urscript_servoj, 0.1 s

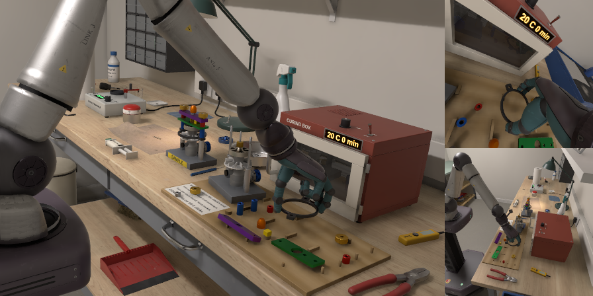R joints -8 30 -22 107 11 9 5, 578 -102 56, 0 0 -100, 92 -39 0, 75, tips 16 2 124, 23 92 126, 6 92 126, -10 40 59, -21 39 54. Torso joints 665. Base. Camera -97 -702 456, 58 75 -31, 80 -59 7
servoj([-0.1353, 0.5154, -0.3838, 1.8675, 0.1862, 0.1578, 0.0879])
rq_move(56)
set_thumb([0.016, 0.002, 0.124])
set_index([0.023, 0.092, 0.126])
set_middle([0.006, 0.092, 0.126])
set_ring([-0.010, 0.040, 0.059])
set_little([-0.021, 0.039, 0.054])
set_torso([0.665])
set_base([0.000, 0.000, 0.0000])

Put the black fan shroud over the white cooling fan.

servoj([-0.2331, 0.3911, -0.4958, 1.8097, 0.1262, 0.3482, 0.1296])
rq_move(95)
set_thumb([0.015, 0.014, 0.125])
set_index([0.023, 0.086, 0.126])
set_middle([0.006, 0.086, 0.125])
set_ring([-0.010, 0.041, 0.057])
set_little([-0.021, 0.041, 0.052])
